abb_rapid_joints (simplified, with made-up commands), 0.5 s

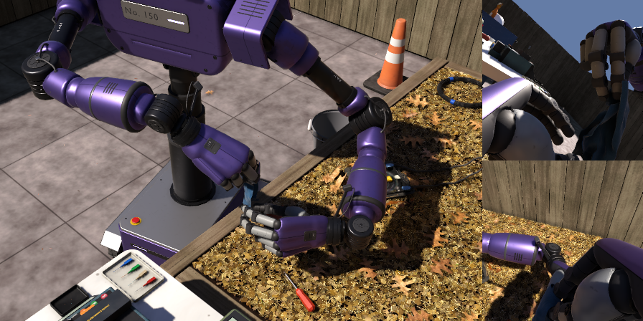R joints 88 -18 -86 72 -79 52 -165, 431 475 892, -49 11 -87, 21 98 0, 0, tips 26 71 219, 42 90 220, 11 92 221, -18 75 98, -39 74 89. L joints -21 45 18 92 143 -78 -31, 433 504 743, -21 -96 -17, -94 25 -25, 32, tips 27 -53 218, 41 -111 220, 11 -111 219, -17 -70 116, -37 -68 104. Torso joints 343. Camera 1665 1085 2066, -69 -35 -63, -45 89 0
T_ROB_R: MoveAbsJ [88.3,-17.6,-85.6,72.1,-79.4,51.9,-165.1], v10, fine, tool0;
T_ROB_R: g_MoveTo 0.0;
T_ROB_R: Set_thumb [26.1,70.6,218.8];
T_ROB_R: Set_index [42.0,90.5,220.4];
T_ROB_R: Set_middle [11.1,91.6,220.6];
T_ROB_R: Set_ring [-17.8,74.8,98.1];
T_ROB_R: Set_little [-38.6,73.7,89.2];
T_ROB_L: MoveAbsJ [-21.2,45.2,18.3,92.4,143.2,-78.4,-31.2], v10, fine, tool0;
T_ROB_L: g_MoveTo 32.0;
T_ROB_L: Set_thumb [26.5,-52.6,218.1];
T_ROB_L: Set_index [41.4,-110.9,219.6];
T_ROB_L: Set_middle [10.9,-110.8,219.2];
T_ROB_L: Set_ring [-17.1,-70.3,115.7];
T_ROB_L: Set_little [-37.3,-68.0,104.5];
Set_torso [343.3];

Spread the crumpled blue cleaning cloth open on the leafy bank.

T_ROB_R: Set_thumb [28.1,92.1,211.8];
T_ROB_R: Set_index [38.8,79.4,216.3];
T_ROB_R: Set_middle [10.1,80.3,215.3];
T_ROB_R: Set_ring [-17.8,75.1,97.7];
T_ROB_R: Set_little [-37.8,73.6,89.3];
T_ROB_L: MoveAbsJ [-22.2,43.8,18.0,95.2,142.2,-76.6,-30.9], v60, fine, tool0;
T_ROB_L: g_MoveTo 31.7;
T_ROB_L: Set_thumb [26.7,-52.6,218.2];
T_ROB_L: Set_index [41.6,-110.2,219.4];
T_ROB_L: Set_middle [10.9,-110.9,219.1];
T_ROB_L: Set_ring [-17.2,-70.4,115.5];
T_ROB_L: Set_little [-36.7,-68.6,103.8];
